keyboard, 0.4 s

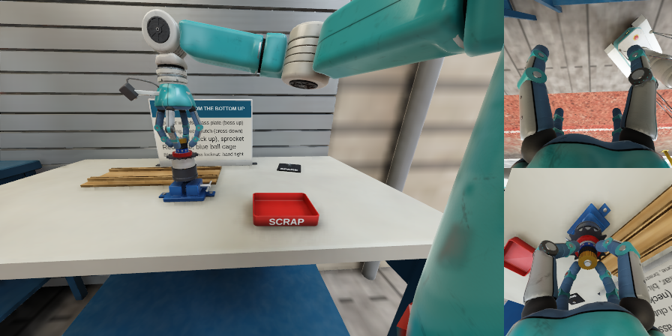R -173 70 409, 0 100 0, -3 0 100, 35, tips 0 -25 122, 24 0 123, 0 24 123, -24 0 123. L -456 84 4, 0 100 0, 70 0 72, 126, tips 0 73 123, 73 0 123, 0 -73 123, -73 0 123. Base. Head -46 18. Camera 215, 0 32 95, 100 0 0

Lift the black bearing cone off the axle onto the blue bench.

R> r1 e46 x1
